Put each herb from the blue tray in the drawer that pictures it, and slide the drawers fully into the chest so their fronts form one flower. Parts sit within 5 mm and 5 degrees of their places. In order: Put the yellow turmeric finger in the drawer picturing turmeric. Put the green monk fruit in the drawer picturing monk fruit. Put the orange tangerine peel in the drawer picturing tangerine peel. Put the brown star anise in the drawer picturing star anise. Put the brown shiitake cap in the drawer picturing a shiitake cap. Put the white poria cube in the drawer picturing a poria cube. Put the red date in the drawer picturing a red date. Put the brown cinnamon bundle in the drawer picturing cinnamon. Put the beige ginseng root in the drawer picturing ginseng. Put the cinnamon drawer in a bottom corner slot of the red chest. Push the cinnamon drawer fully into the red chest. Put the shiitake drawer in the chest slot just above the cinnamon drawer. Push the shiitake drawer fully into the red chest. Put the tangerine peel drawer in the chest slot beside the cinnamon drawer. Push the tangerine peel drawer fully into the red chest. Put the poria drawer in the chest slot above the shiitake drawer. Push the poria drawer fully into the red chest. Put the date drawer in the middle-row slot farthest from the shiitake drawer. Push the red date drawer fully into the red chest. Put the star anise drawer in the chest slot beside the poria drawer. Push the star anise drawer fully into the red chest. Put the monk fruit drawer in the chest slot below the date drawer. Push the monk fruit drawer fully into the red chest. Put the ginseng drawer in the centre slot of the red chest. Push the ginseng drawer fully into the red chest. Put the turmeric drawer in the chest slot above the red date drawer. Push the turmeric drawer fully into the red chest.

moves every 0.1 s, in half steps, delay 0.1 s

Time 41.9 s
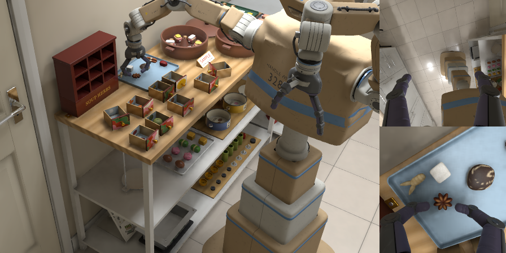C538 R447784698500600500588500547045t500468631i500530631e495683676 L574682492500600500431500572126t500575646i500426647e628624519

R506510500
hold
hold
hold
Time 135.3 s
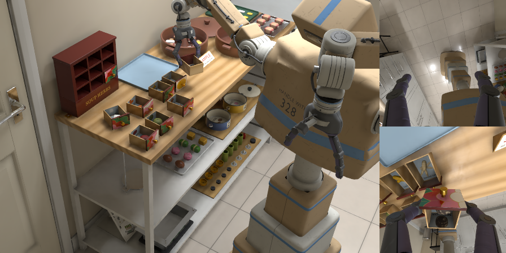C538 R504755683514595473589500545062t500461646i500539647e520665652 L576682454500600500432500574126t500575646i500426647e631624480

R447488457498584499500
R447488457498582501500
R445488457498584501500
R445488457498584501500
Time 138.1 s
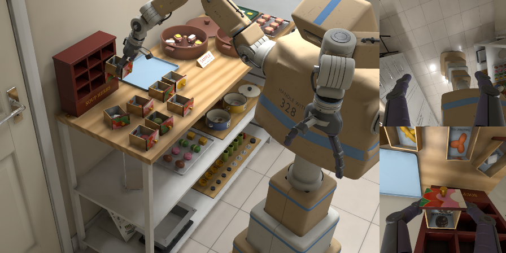C538 R440747655465592518454500411062t500461646i500539646e511649629 L576682454500600500432500574126t500575646i500426647e631624480

R494498509500502500500
R490496508499504498500
R486490507496506493500
R477486509493510488500
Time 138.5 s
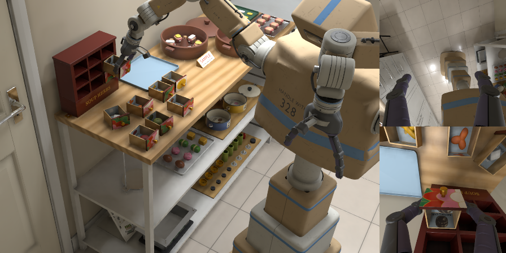C538 R438748656467593518452500412062t500461646i500539646e509651630 L577682454500600500432500574126t500575646i500426647e631624480

R471484509491512485500
R470488513494510490500
R471492515497504495500
R477494517
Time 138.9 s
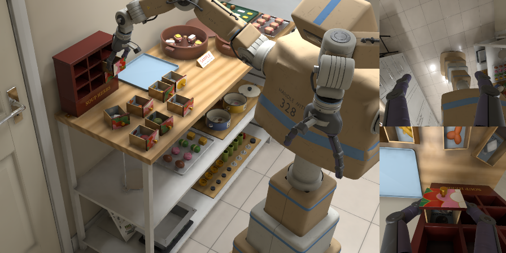C538 R431746659476596516446501416062t500461646i500539646e503658628 L576682454500600500432500574126t500575646i500426647e631624480

R482494514500500500500
R490494508
hold
hold
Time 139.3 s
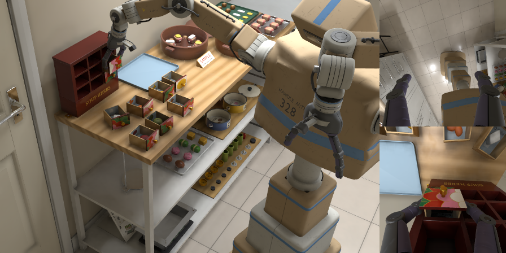C538 R428746661477596515446501416062t500461646i500539646e500664627 L576682454500600500432500574126t500575646i500426647e631624479

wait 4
R506496500
hold
hold
hold
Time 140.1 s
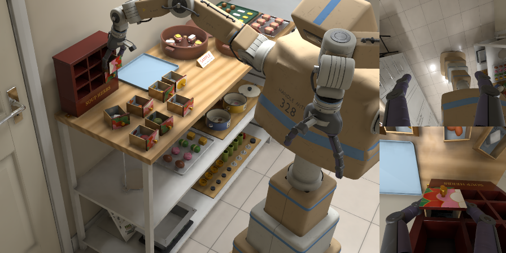C538 R428746661477596515446501416062t500461646i500539646e500664627 L576682454500600500432500574126t500575646i500426647e631624480

Rt500509499i500486498
Rt500501500i500499500
Rt500498500i500502500
Rt500496500i500504500
Rt500490500i500510500
Rt500488500i500512500
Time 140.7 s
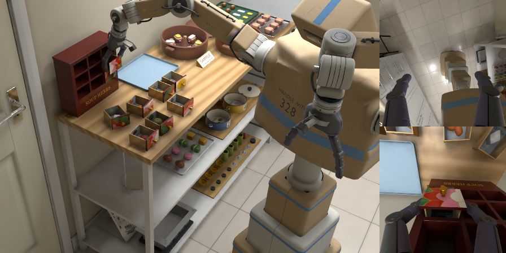C538 R428746661477596515446501416067t500458646i500542647e500664627 L576682454500600500432500574126t500575646i500426647e631624480

Rt500492500i500508500
hold
hold
hold
R510496494
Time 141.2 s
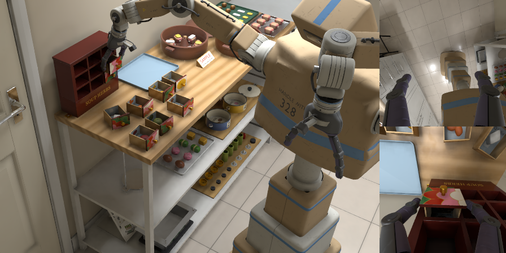C538 R428746661477596515446501416088t500448646i500552647e500664627 L576682454500600500432500574126t500575646i500426647e631624480

R520494489
R528490478500496500500
R535486470500490500500
R530486462500484500500
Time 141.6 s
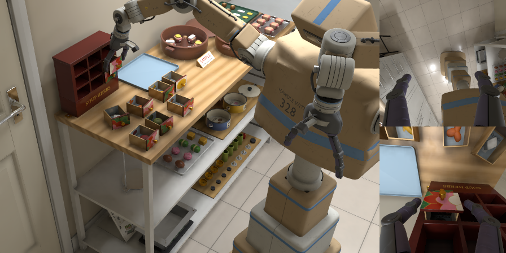C538 R431745658476596515448500415088t500448646i500552647e502660627 L576682454500600500432500574126t500575646i500426647e631624480

R517486459500476500500
R496490466500476500500
R482492483500480500500
R473494499498488499500
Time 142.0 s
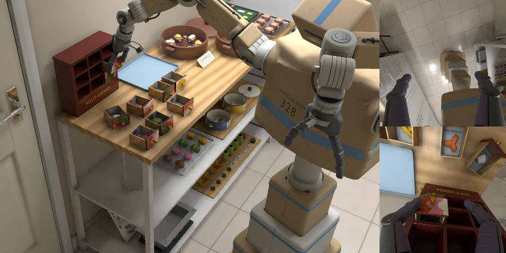C538 R432743651474596512461501408088t500448646i500552647e505654626 L577682454500600500432500574126t500575646i500426647e631624480

R472494513
R475496518
R479496515
R489496510
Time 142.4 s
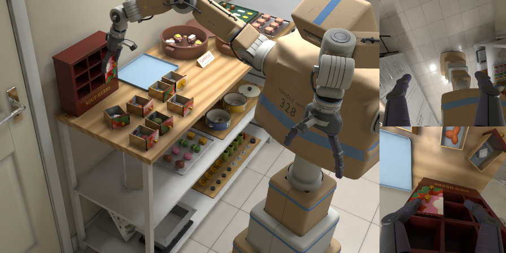C538 R426743653474596510465500406088t500448646i500552647e501660626 L576682454500600500432500574126t500575646i500426647e631624480

hold
hold
hold
hold
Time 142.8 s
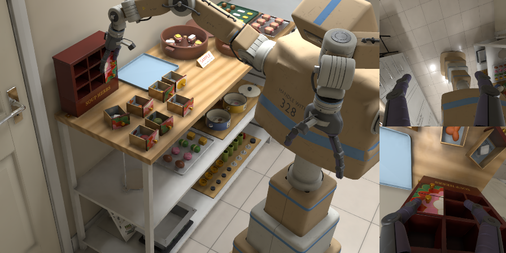C538 R425743654474596510464500407087t500448646i500552647e500662626 L577682454500600500432500574126t500575646i500426647e631624480

Rt500499500
R502486501e496498499 L504488501e495492503
R502470501e497486505 L504472501e495476503
R502454501e497476510 L504456501e495462503
R504450501502498501500t500498500e496472507 L504454499e494458500
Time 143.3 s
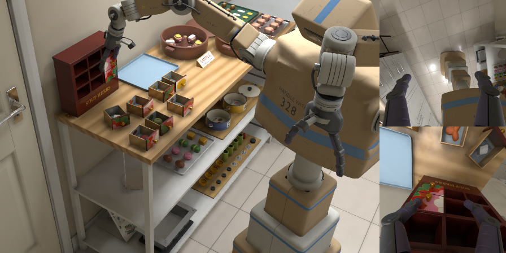C538 R425741654474596510464500407087t500448646i500552647e500660627 L576680454500600500432500574126t500575646i500426647e631622480

R504458501e495478505 L504462499e493464496
R504476499t500499500e493494502 L504480499e493480496
Rt500501500
Rt500501500
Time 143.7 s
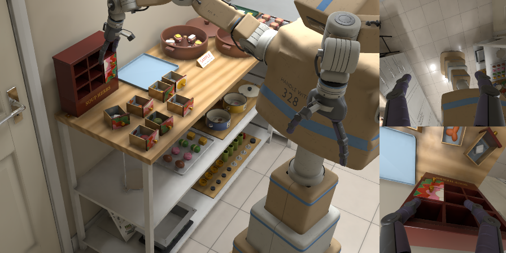C538 R425733654474596510465500406089t500447646i500552647e500655628 L576672454500600500432500574126t500575646i500426647e631614479

hold
hold
hold
B504502500
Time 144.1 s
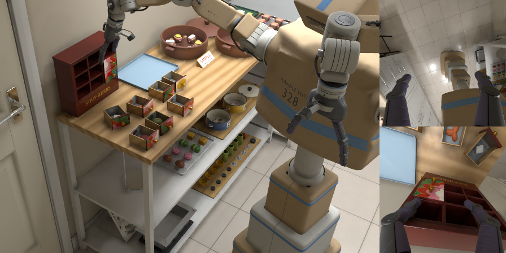C538 R425733654474596510465501406088t500447646i500552647e500656628 L577673454500600500432500574126t500575646i500426647e631614480

B512505500
B522510500
B530514500
B536516499
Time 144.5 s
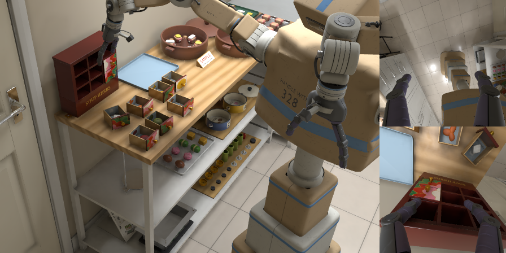C538 R423733650474596510465500406088t500447646i500552647e498656624 L575672450500600500432500574126t500575646i500426647e629615475

B540518499
B538517500
B535515500
B526511500
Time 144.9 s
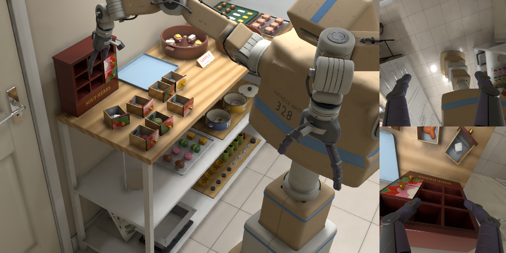C538 R416733634474596511465501406088t500447646i500552647e491656608 L568673433500600500433500574126t500575646i500426647e622615459

B517508500
hold
hold
hold
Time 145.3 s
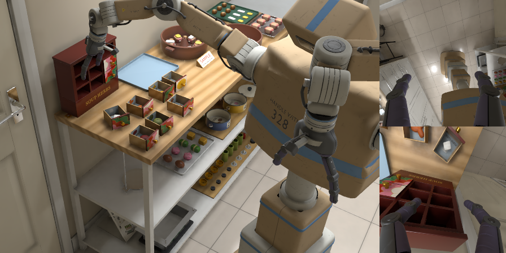C538 R413733626474596510465501406088t500447646i500552647e488656601 L564673426500600500432500574126t500575646i500426647e619614452

hold
hold
L502500494
hold
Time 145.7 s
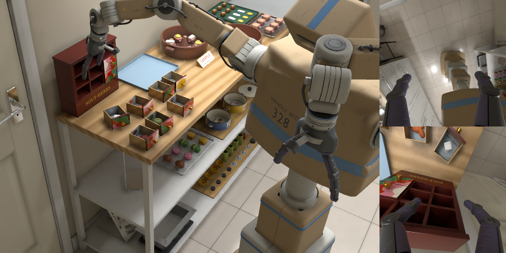C538 R413733627474596510465501406088t500447646i500552647e488656601 L565673426500600500433500574126t500575646i500426647e619615452

hold
hold
hold
R518504501t500503500i500497500
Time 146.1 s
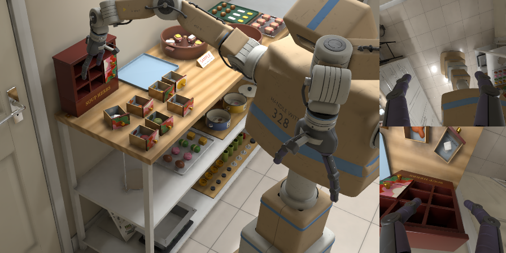C538 R413733627474596510465501406088t500447646i500552647e488656601 L565672427500600500433500574126t500575646i500426647e619614452

R534512503501502502500t500505500i500495500
R556524506501504504500
R574532509501506504500t500503500i500496500
R591544509501506504500
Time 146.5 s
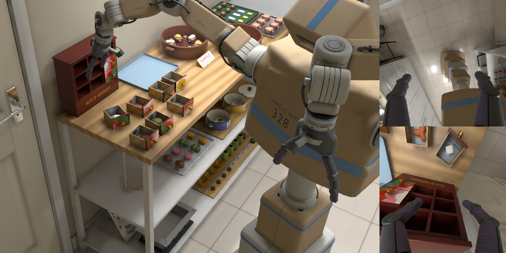C538 R419736628473596511463501407080t500451646i500548647e493653607 L564673426500600500433500574126t500575646i500426647e619614452

R599550507503506505500t500498500i500498500e561488559
R606554507503506505500t500504500i500489499e558484546
R608552507501508504500t500501500i500496500
R606554507501508504500t500509500i500489500
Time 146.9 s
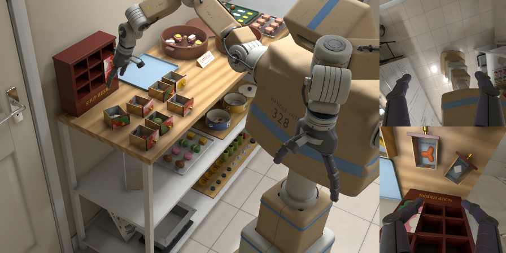C538 R437747630470594514460501409076t500452646i500544647e506649620 L565673427500600500432500574126t500575646i500426647e619615452

R601554510501506504500t500499500i500506500
R589556509501506504500
R568556507501504502500
R541548502502502501500
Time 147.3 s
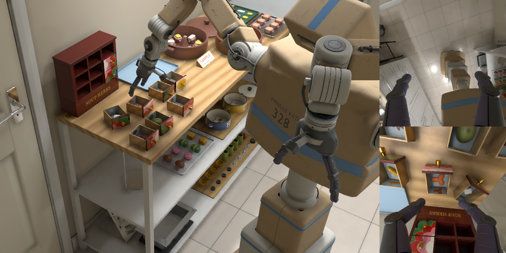C538 R457758631467593516455500411071t500455646i500543647e514648626 L565673426500600500433500574126t500575646i500426647e618615452

R518534501
R508518500
R504504501
hold
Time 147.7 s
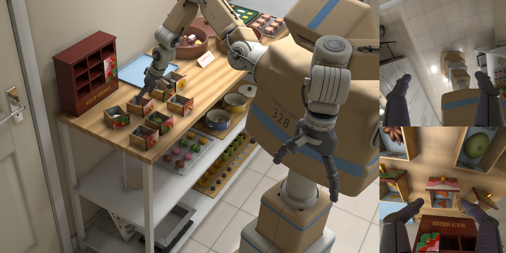C538 R462767632467593517454500411076t500453646i500546646e513653627 L564673426500600500433500574126t500575646i500426647e618615452

hold
hold
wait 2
R500496500
hold
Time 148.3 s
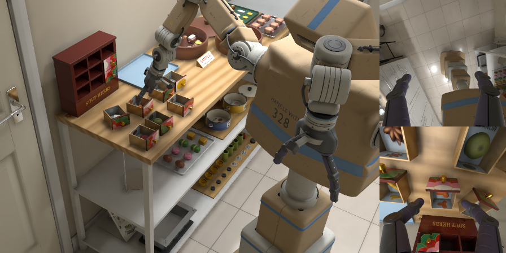C538 R462767632467593517454500411076t500453646i500546646e513653627 L565673426500600500433500574126t500575646i500426647e618615452

hold
hold
R504510499
R504524499499502502500
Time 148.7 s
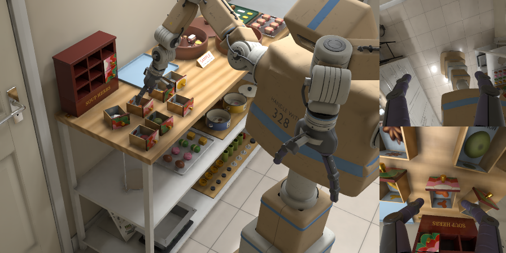C538 R462767632467593518454500411076t500453646i500546646e513653627 L565673426500600500433500574126t500575646i500426647e618615452

R504538501
R504544501
R504538501500500500500
R502526499
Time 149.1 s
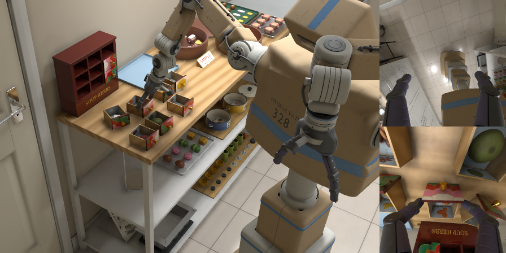C538 R462775632467593517453500411076t500453646i500546646e510658628 L564673426500600500433500574126t500575646i500426647e618615452

R502514499
hold
hold
hold
Rt500512500i500488500
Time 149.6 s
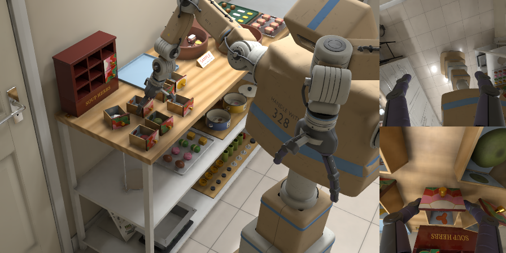C538 R462779632467593517453500411076t500453646i500546646e508662628 L565673426500600500433500574126t500575646i500426647e619615452

hold
Rt500511500i500488500
Rt500501500i500495500
Rt500508499i500484498
Rt500514497i500475495
R504494501t500516497i500475495
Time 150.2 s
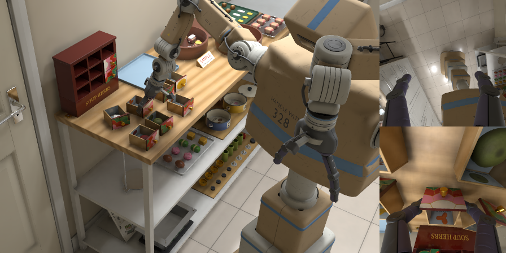C538 R462779632467593517453500411063t500460646i500540647e508662627 L565673426500600500433500574126t500575646i500426647e618615452

R504490501t500519496i500473494
R502482501
R502472499
R502454499i500472494
